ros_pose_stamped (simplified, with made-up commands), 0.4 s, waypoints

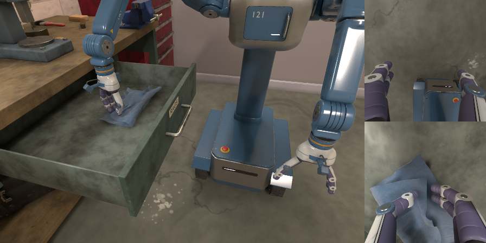R 530 -487 645, 1 3 -100, -43 -90 -3, 23, tips 0 -21 146, 12 19 146, -12 20 146. L 589 176 539, 5 -1 -100, 1 -100 1, 126, tips 0 75 145, 12 -74 147, -12 -74 147. Camera 1103 -30 1085, -76 -26 -59, -30 95 -3
right_pose: {position: {x: 0.5304, y: -0.4866, z: 0.6452}, orientation: {x: -0.975, y: 0.221, z: -0.002, w: 0.014}}
right_gripper: {position: 0.0234}
right_thumb: {thumb_x: 0.0000, thumb_y: -0.0211, thumb_z: 0.1456}
right_index: {index_x: 0.0115, index_y: 0.0191, index_z: 0.1459}
right_middle: {middle_x: -0.0115, middle_y: 0.0196, middle_z: 0.1462}
left_pose: {position: {x: 0.5890, y: 0.1761, z: 0.5395}, orientation: {x: 1.000, y: 0.004, z: 0.025, w: 0.003}}
left_gripper: {position: 0.1261}
left_thumb: {thumb_x: 0.0000, thumb_y: 0.0751, thumb_z: 0.1454}
left_index: {index_x: 0.0115, index_y: -0.0740, index_z: 0.1466}
left_middle: {middle_x: -0.0115, middle_y: -0.0740, middle_z: 0.1466}

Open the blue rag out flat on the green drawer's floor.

right_pose: {position: {x: 0.5319, y: -0.4826, z: 0.6426}, orientation: {x: -0.974, y: 0.224, z: 0.000, w: 0.011}}
right_gripper: {position: 0.0838}
right_thumb: {thumb_x: 0.0000, thumb_y: -0.0515, thumb_z: 0.1456}
right_index: {index_x: 0.0115, index_y: 0.0588, index_z: 0.1452}
right_middle: {middle_x: -0.0115, middle_y: 0.0580, middle_z: 0.1454}
left_pose: {position: {x: 0.5898, y: 0.1762, z: 0.5388}, orientation: {x: 1.000, y: 0.006, z: 0.017, w: 0.001}}
